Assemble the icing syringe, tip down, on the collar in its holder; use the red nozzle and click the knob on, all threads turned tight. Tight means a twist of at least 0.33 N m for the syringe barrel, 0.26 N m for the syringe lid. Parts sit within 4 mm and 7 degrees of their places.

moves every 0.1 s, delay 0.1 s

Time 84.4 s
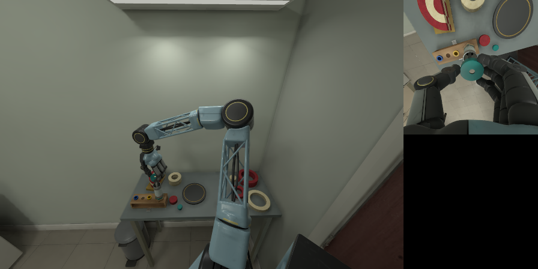C528 R428649399502600499595497469049t500466676i530523676m500538678r470525677e536547374

R498516501
R499516500
R500516500
R501516500
R500516500
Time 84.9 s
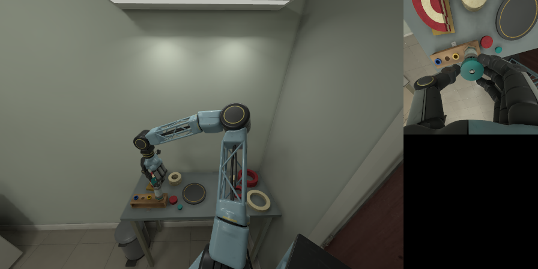C528 R428657400503600499595497469049t500466676i530523676m500538678r470525677e535553379

R500515499
R501513499
R500510500
R500507500
R500505500
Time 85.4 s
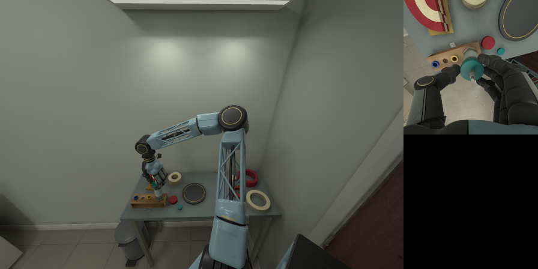C528 R428664400502600500595498469049t500466676i530523676m500538678r470525677e534555381

R500503500
R500503500
hold
hold
R500503500500514501500
R501503500500528501500e496489492
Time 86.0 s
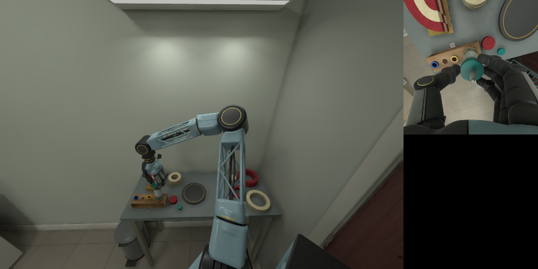C528 R428664400502600499595498468049t500466676i530523676m500538678r470525676e533555382

R501503500500540500500
R501503501500546500500
R501503500501550500500
R501502500501551500500e486478480
R501503500500551500500
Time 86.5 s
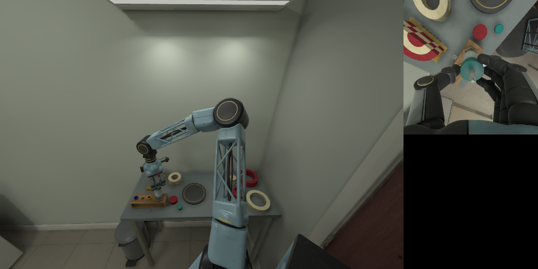C528 R428665400501600498546498411049t500465676i530522676m500538678r470525676e529546374

R502503500500552500500
R501502499501552500500
R501503499501553500500
R501503499500553500500e482482479
R501503499500552500500
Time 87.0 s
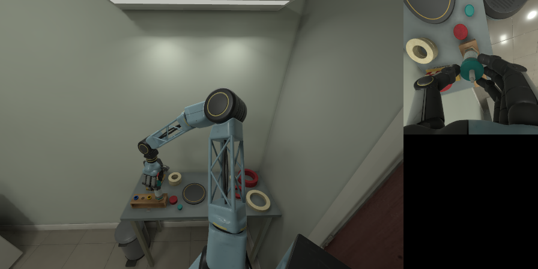C528 R429665400499600498456498410049t500465676i530522676m500538678r470525676e520535363

R500503499500551500500
R500502499501551499500
R500503499500551499500e481489481
R500503499500551500500
R501502499500550500500
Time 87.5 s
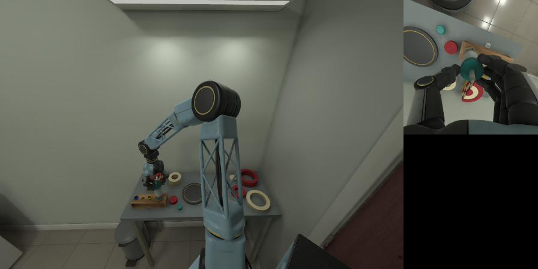C528 R429665400498600499402498480049t500465676i530522676m500538678r470525676e511527352

R500503499500549499500
R499503499500549499500
R499502499500549500500e484495488
R499502499500549500500
R499502500500548500500
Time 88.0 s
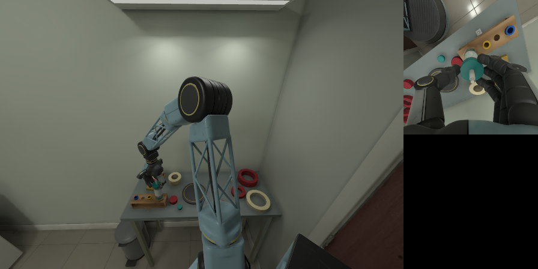C528 R429665399498600501422497562049t500465676i530522676m500538678r470525676e502523343

R499502500500547499500
R499502500500547499500
R499502500500547500500e488499494
R499502500500547500500
R499502500500547500500
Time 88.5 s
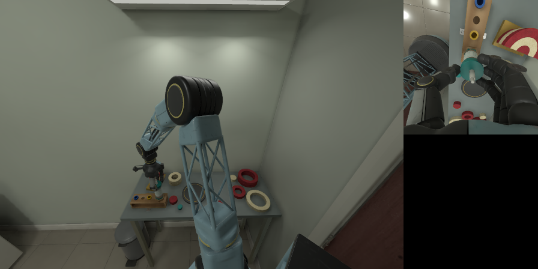C528 R428665399500600502494498600049t500465676i530522676m500538678r470525676e495521338

R499502500500547500500
R499502500500547500500
R499502501500547500500
R499502501500548500500
R499502501500549500500
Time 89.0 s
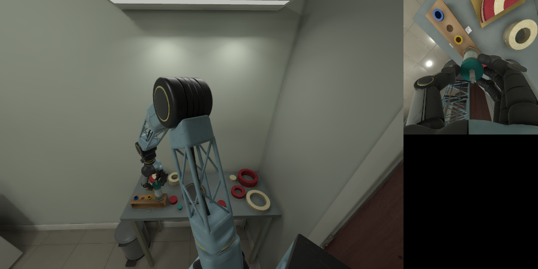C528 R428665399501600502571498571049t500465676i530522676m500538678r470525676e488521334

R500502501500549500500e491501497
R500502501500548500500
R500502501500548500500
R500502500500549500500
R500502500500549500500
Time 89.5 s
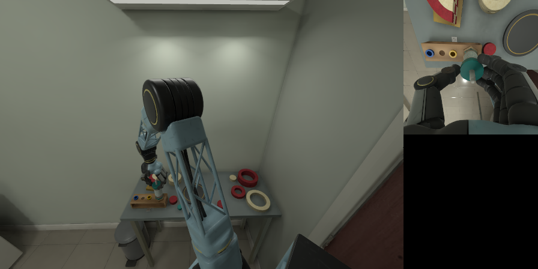C528 R428665400502600500600498492049t500465676i530522676m500538678r470525676e482521331

R501502500500549500500
R501502500500546500500
R500502500500533500500
R500502500500520500500
R500502500500513500500e488502492
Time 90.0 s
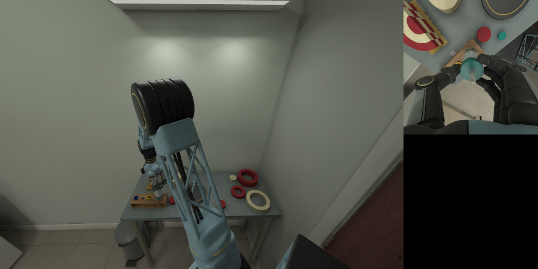C528 R428665400501600498569498428049t500465676i530522676m500538678r470525676e477522328

R500502499500511500500e480503487
R499502499500510500500e476503484
R500502499500511500500e475504484
R500502500500511499500e475505484
R499502499501511499500e475506484
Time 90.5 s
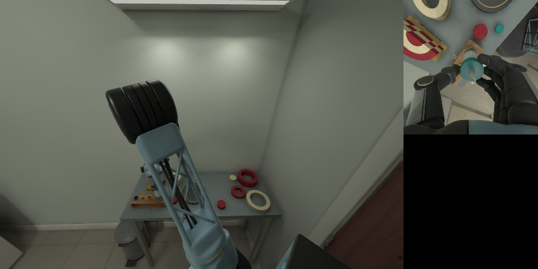C528 R428666400501600498553498415049t500465676i530522676m500538678r470525676e468523322

R499502499501511500500e474507484
R500502500500511500500e473509484
R500502500500511500500e472511484
R500502500500512500500e468514481
R500502499500514500500e461518478
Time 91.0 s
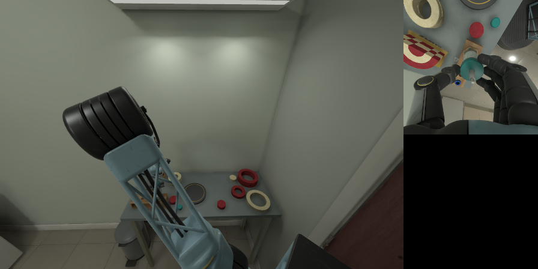C528 R429665400501600498536498407049t500465676i530522676m500538678r470525676e456526314

R499502499500516499500e455524475
R499502500500517499500e452529474
R499502500501512500500e463524481
hold
R500502500500502500500
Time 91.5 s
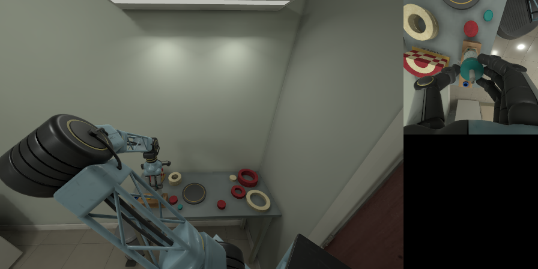C528 R429666400500600498513498401049t500465676i530522676m500538678r470525676e436537303

hold
R499502500500500500500
hold
Rt500516496m500480495r500496499
Rt500507498m500491498r500498499e496504498
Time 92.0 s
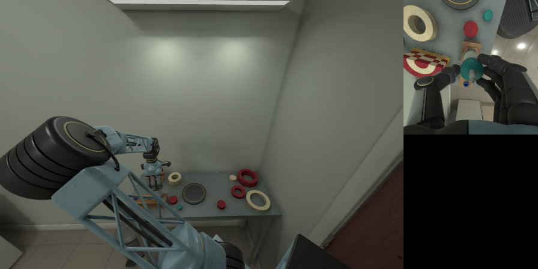C528 R429666400500600498512498401049t500465676i530522676m500538678r470525676e435538303

R499501499500499500500t500499500i500501500m500500501r500501500e493506496
Rm500501500e494505497
R499502500r500501500
Rt500499500i500502500r500501500
Rt500498500i500503500m500501500r500502500
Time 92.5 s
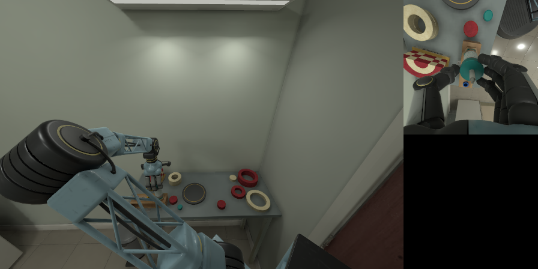C528 R429666400500600498513498401053t500463676i530523676m500540678r470526676e433539301

Rt500494500i500509501m500505500r500508501
Rt500490500i500517502m500510500r500516501
Rt500488500i500519502m500511500r500517502
R500499500500499500500t500488500i500517501m500511500r500516501
R499499499501491500500t500493500i500511501m500506500e499500496
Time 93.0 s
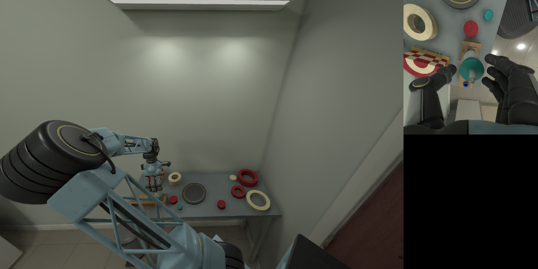C528 R429666400500600498513498401070t500455676i530538677m500548678r470540678e433539302

R498500499502479501500m500502500
R498500498502466501500i500503500m500499500e521484505
R500500500501456501500m500498500
R500499500500451500500m500497500r500501500
R499500499500450500500m500497500
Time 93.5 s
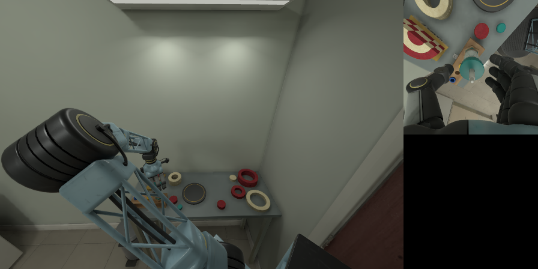C528 R428666400500600500562500422081t500449676i530549678m500553678r470549678e439534303

R499500498500450500500
R501499499500451501500
R501499499500451501500
R500500499500450500500
R501500498500450500500
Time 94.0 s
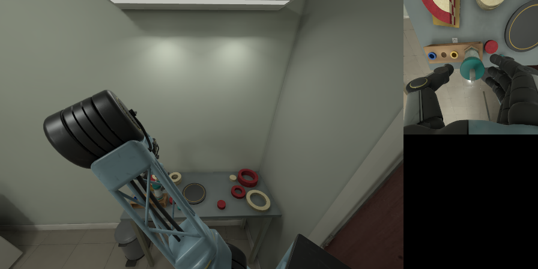C528 R428666399500600500600500501079t500449676i530550678m500551678r470549678e452527310

R501500499500451500500
R501500499500452501500
R501500499500452500500
R501500499500452500500
R502499500500453500500
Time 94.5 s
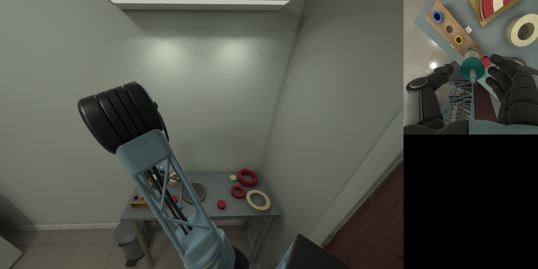C528 R428666398500600500562500578078t500449676i530550678m500550678r470549678e462524315

R502500500499453500500
R502500501499452500500
R501500501500452500500
R501500501500453501500
R501500500499453500500
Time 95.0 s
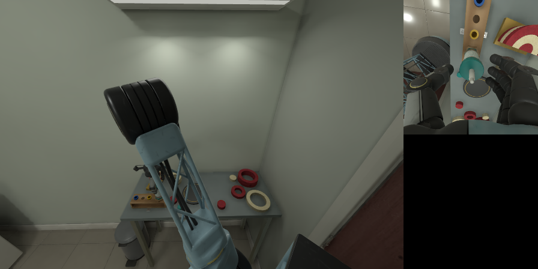C528 R429666399500600500481500598078t500449676i530550678m500550678r470549678e469522320

R502500501499452500500
R501500501500452500500e508499506
R501500501500453500500
R500500501500453500500
R500500502500452500500
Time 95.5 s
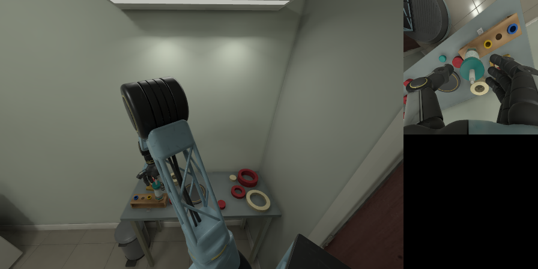C528 R429666399501600500413501549078t500449676i530550678m500550678r470549678e475521324

R501499502500452500500
R500499501500452500500
R499500501499453500500
R499501501499453500500
R499500501500453500500
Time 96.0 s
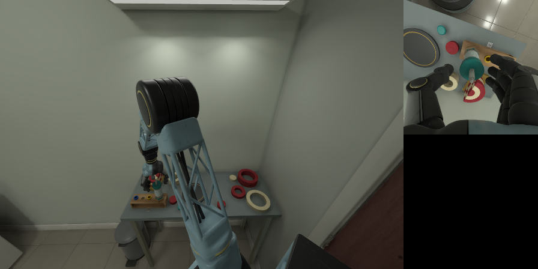C528 R429666400501600500406501465078t500449676i530550678m500550678r470549678e480521329

R499500501500452501500
R499500501500452500500
R499500501500452500500
R499500500500453500500
R499499499499453500500
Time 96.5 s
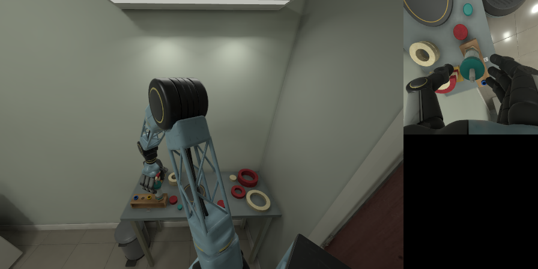C528 R428666400500600501466501406078t500449676i530550678m500550678r470550678e485521333

R499500500499452500500
R499500500500452500500e508501506
R500500499500453500500
R499500498500462501500
R500500500500476501500
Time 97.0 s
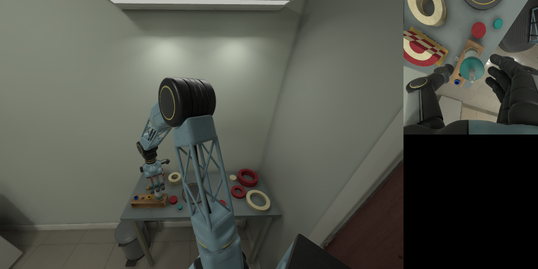C528 R428666400500600501549500413078t500449676i530550678m500550678r470550678e490522337

R500500500500486500500
R499500499500489500500e508502508
R500501500499489500500e516504515
R501501500499489500500e522506520
R500500500500489500500e524508521
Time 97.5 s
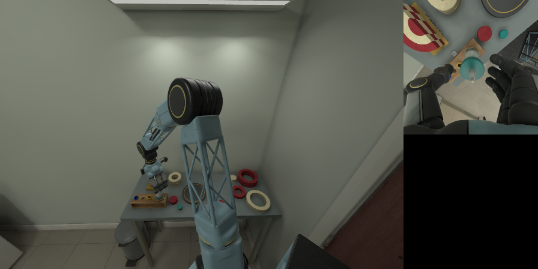C528 R428666400500600500570500428078t500449676i530550678m500550678r470549678e495523341

R499500499500489500500e525509521
R500500500500489500500e525510522
R501500500500489500500e525512523
R500500500500489500500t500502500i500498500m500498500r500498500e526514524
R500501499500487500500t500505500i500495500m500495500r500495500e529518528
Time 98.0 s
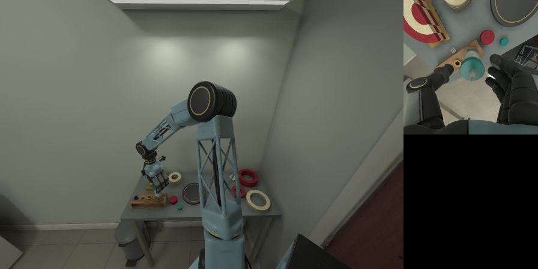C528 R428666400500600500583500444078t500449676i530550678m500550678r470549678e508527352

R500501500499486501500t500509500i500491500m500492500r500491500e533523533
R500501500499485501500t500511500i500489500m500490500r500489500e535529536
R500500499500485500500t500512500i500488500m500489500r500488500e536535539
R499500499500489500500t500512500i500488500m500488500r500488500e527530530
Rt500512500i500488500m500498500r500488500
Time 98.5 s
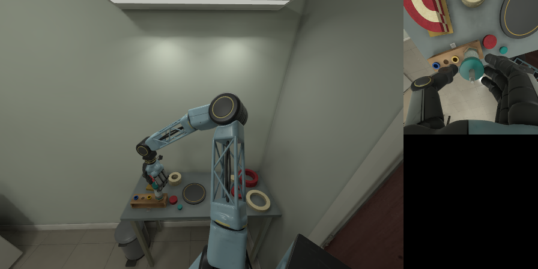C528 R428666399500600500594500467055t500460676i530537678m500539679r470537678e525540368

Rt500501500i500501500m500499499r500501500
Rt500507498i500499499m500492498r500499499
Rt500514495i500496498m500485497r500496498
R501500501t500521493i500491497m500483496r500491497
Rt500519494i500493498
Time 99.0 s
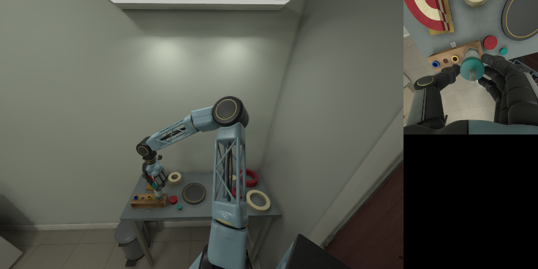C528 R428666399500600500595500469050t500466675i530529677m500540678r470529677e528544372

Rt500520494i500492499m500478496r500493499
Ri500492498m500476495
Rt500520494
Ri500492498
hold
R500499500500506500500e503504504
R500500500501519500500e504505505
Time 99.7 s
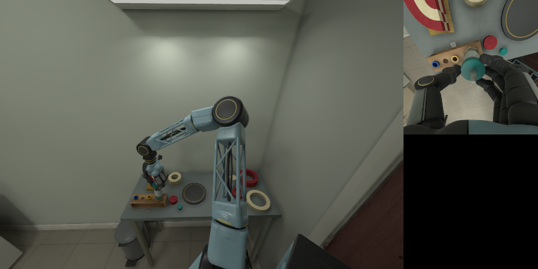C528 R428666399500600500595500469049t500468675i530527677m500540679r470523676e528544372

R500500501501532500500
R500500501500542500500
R500500500500547500500
R501499501500549500500
R502499501501550500500
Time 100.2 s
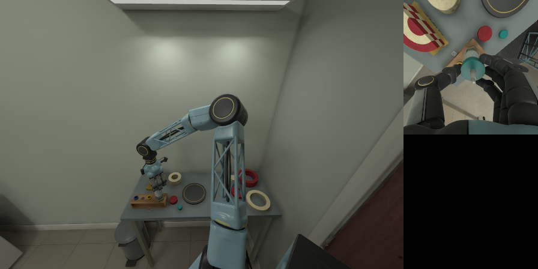C528 R428666400500600500562500422049t500468675i530526677m500540679r470523676e524540368

R501500500501551500500e482483480
R501500500501551500500
R502500501500551500500
R502499500500551500500
R501499499500551500500
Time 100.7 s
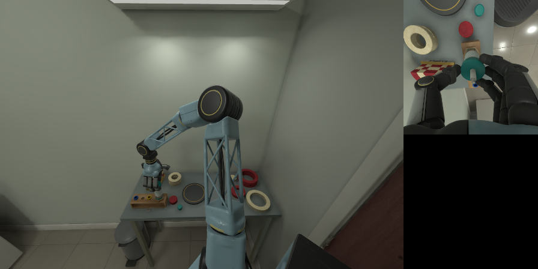C528 R428666400500600500484500401049t500468675i530526677m500540679r470523676e514531358

R501500499500550500500
R501499499501550500500
R501499499501549499500
R501500498500549499500e486494488
R501500499500549500500
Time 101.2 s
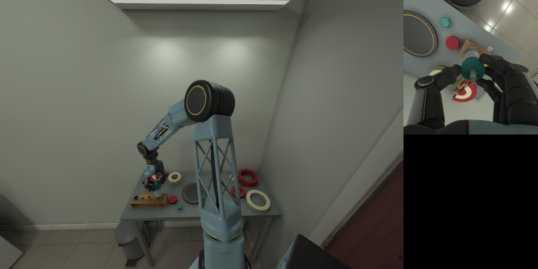C528 R429666400500600500408500460049t500468675i530526677m500540679r470523676e505526349

R501500499500549500500
R500499498500549500500
R500499498500548500500
R500499499500548500500
R500499499500547499500
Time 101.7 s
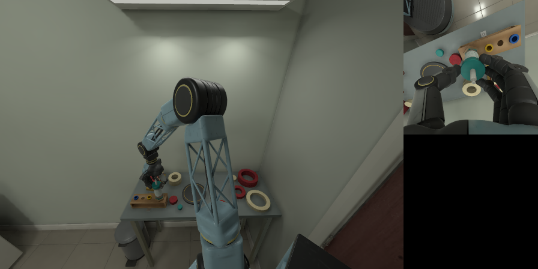C528 R429666399500600500407500538049t500468675i530526677m500540679r470523676e498523342

R499499499500547499500
R499500499500548500500t500520494i500498499r500494498e490498492
R500500500501548500500i500503501r500489497
R501500501500544500500
R500500500500537500500t500519494i500499500m500478495
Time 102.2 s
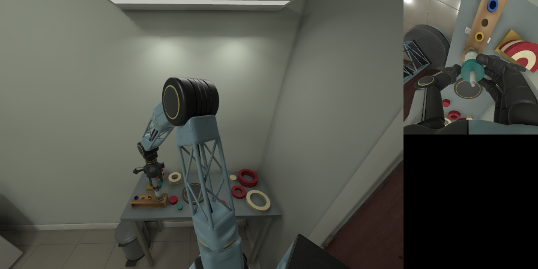C528 R429666399500600500466500594049t500468675i530520675m500540679r470529677e492522337

R500500500500523500500
hold
hold
hold
R501499501t500510498i500499500m500488498r500496499
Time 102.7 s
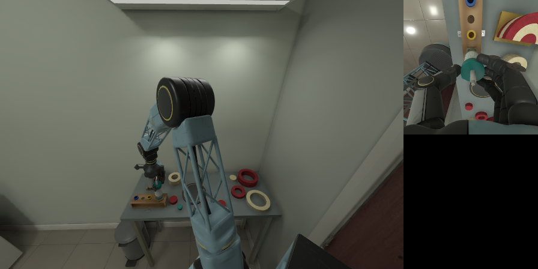C528 R428667398499600500506500600049t500467675i530521676m500540679r470526677e489521335

Rt500499500i500499500m500499500r500500501
Ri500501500m500501500r500501500
R501499500
Rt500500499i500502500m500501500r500501500
Ri500503500m500501500r500501500
Rt500496500i500508501m500505500r500505500
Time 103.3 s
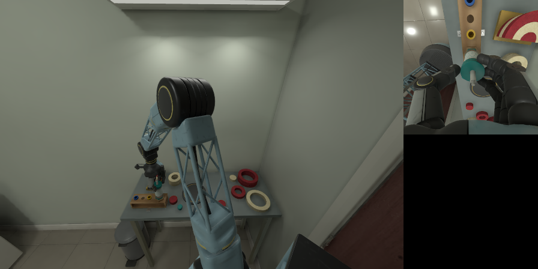C528 R429666398500600500507500600054t500465675i530521676m500542679r470528677e489521335

R500499500500501500500t500491500i500519501m500508499r500514500
Rt500488501i500525502m500510500r500519500
Rt500487500i500521501m500510499r500516500
Rt500489501i500514501m500509500r500511501
Rt500493500i500506500m500505499r500506500
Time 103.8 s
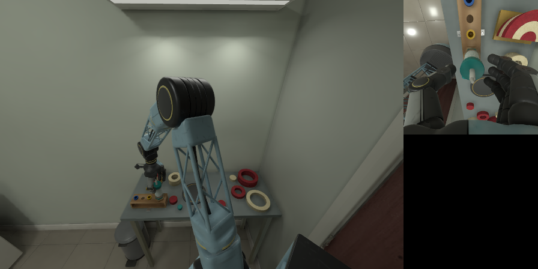C528 R429666398500600500508500600077t500453676i530547678m500553678r470547678e489521335

Rt500496500m500501500r500503500
R500497500t500505500i500496500m500496500r500496500
R500490500t500509500i500492500m500492500r500491500
R501479500t500512500i500489500m500489500r500488500
R503466499t500505500i500489500m500489500r500490500
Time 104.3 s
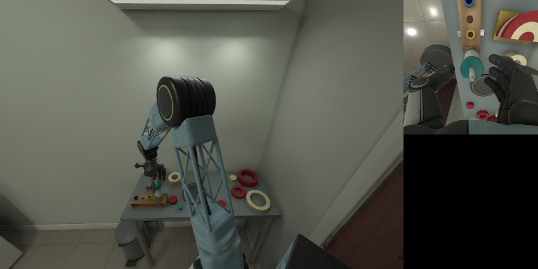C528 R429664398500600500508500600078t500452676i530547678m500553678r470547678e490521334

R509461497500502500500t500505500i500495500m500488500r500495500
R519464494501506499500t500501500i500501500m500499500r500499500
R530477491501510499500t500507499i500498500m500499500r500497500
R540493487501513499500t500501500i500499500m500499500r500499500
R546511486502515499500t500502500i500497500m500495500r500499500
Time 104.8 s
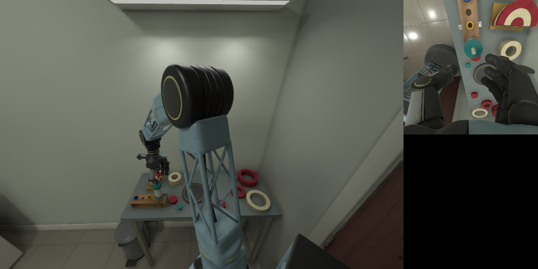C528 R436648396500600501516499599060t500459676i530539678m500542678r470538678e497514321

R545528487503517499500m500495500
R539541488502518499500t500504500i500498500m500499500r500497500
R532550490502518498500t500501500i500499500m500498500r500499500
R525554492502518498500
R516557494503518498500t500499500r500501500e484513533
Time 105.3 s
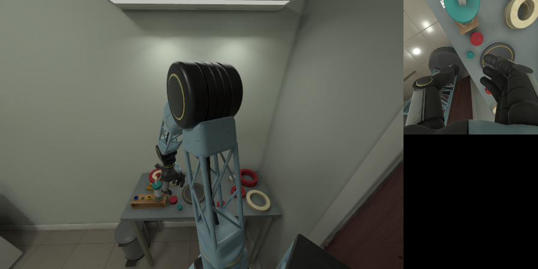C528 R459666390503600505548494588052t500463676i530536678m500538678r470535678e500513317

R509555497503517498500
R504548499502514498500
R500536499502510499500
R500523499502506499500
R501513500
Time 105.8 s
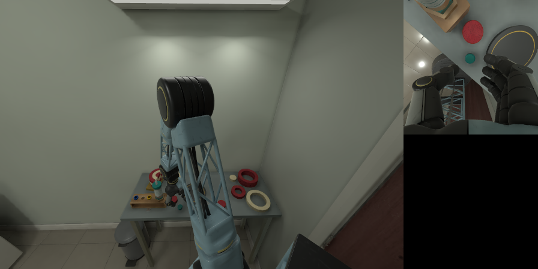C528 R462690388507600507568490573052t500462676i530536678m500537678r470536678e489521334

R500505500
R500501500500500500500
hold
hold
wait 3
R500505500
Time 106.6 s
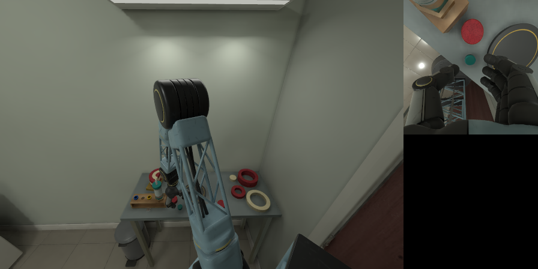C528 R462692388507599507569490572052t500462676i530536678m500537678r470536678e486522336

R500511501
R500521502
R500527502
R501526501
R501520500t500502500i500499500m500498500r500498500
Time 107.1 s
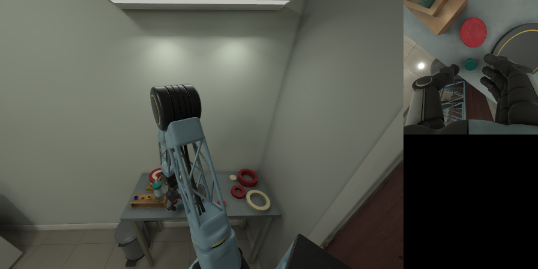C528 R462702389507599507569490572052t500462676i530536678m500537678r470536678e482526342

R500514500t500505500i500495500m500495500r500495500
R500510500t500509500i500492500m500491500r500491500
Rt500511500i500489500m500489500r500489500
Rt500512500i500489500m500489500r500489500
Rt500502500i500499500m500499500r500499500
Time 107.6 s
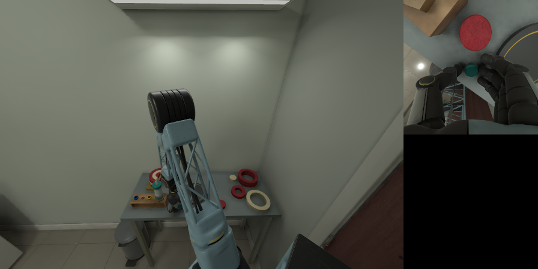C528 R462707389507599507569490572037t500469676i530529678m500529678r470528678e478530347

Rt500506498i500498499m500497499r500497499
Rt500510496i500497498m500494497r500496498
Rt500512495i500494498m500492497r500494498
Rt500510497m500491498
Ri500497500m500489498r500497500
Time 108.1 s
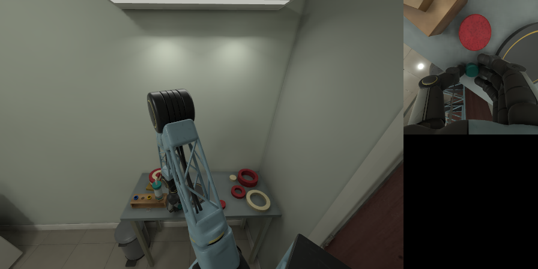C528 R463707389507599507569490572028t500476674i530522676m500528678r470521677e477531347

Ri500498500m500488497r500498500
Rt500508498i500498500m500486497r500498500
hold
Rt500509498r500498500
hold
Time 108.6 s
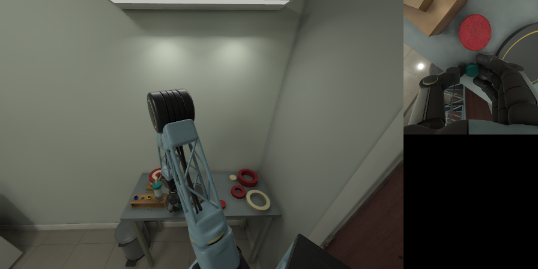C528 R463707389507599507569490572028t500477675i530518676m500528679r470517676e477531347

R500495500
R500487500t500510497i500498500m500485496r500499500
R500474500
R500462500
R498451500e531475467
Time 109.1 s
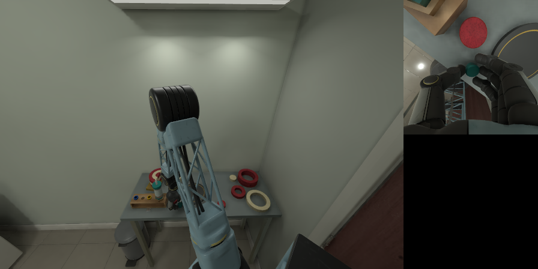C528 R463700389507599508569489572027t500477675i530517676m500528679r470516676e481527343

R496445501
R492443503500500500500t500509497
R488444503t500508498
R482445505500500499500
R476447507
